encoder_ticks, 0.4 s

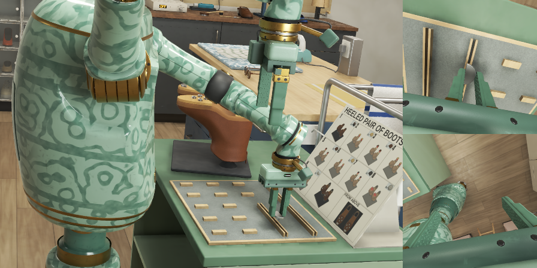R joints 12 129 11 122 164 -102 62, 319 -352 432, 0 0 -100, 0 -100 0, 110. L joints 68 24 -85 86 96 -100 14, 474 101 55, -1 1 -100, -98 -19 1, 19. Torso joints 368. Base. Camera 84 -1454 702, 11 95 -28, 99 -8 10
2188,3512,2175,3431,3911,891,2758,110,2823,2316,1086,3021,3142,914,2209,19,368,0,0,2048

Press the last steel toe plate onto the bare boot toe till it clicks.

2188,3512,2175,3431,3911,891,2757,110,2870,2481,1094,3222,3227,859,2238,0,368,0,0,2048
